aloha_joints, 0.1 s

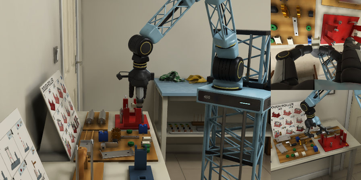R joints -4 25 -25 113 1 50 119, 582 -201 1008, -15 -13 -98, -74 -64 20, 18, tips 0 -22 158, 30 103 173, 0 19 160, -30 95 176. Torso joints 496. Base. Camera 1805 712 1404, -78 -59 -21, -61 79 2
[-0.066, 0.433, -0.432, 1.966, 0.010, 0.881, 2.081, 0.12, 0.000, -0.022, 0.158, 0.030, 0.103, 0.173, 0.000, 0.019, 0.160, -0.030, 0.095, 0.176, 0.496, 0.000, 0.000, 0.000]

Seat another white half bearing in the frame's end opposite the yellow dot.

[-0.022, 0.396, -0.458, 2.001, -0.011, 0.879, 2.022, 0.02, 0.000, -0.015, 0.155, 0.030, 0.108, 0.170, 0.000, 0.007, 0.154, -0.030, 0.095, 0.176, 0.496, 0.000, 0.000, 0.000]
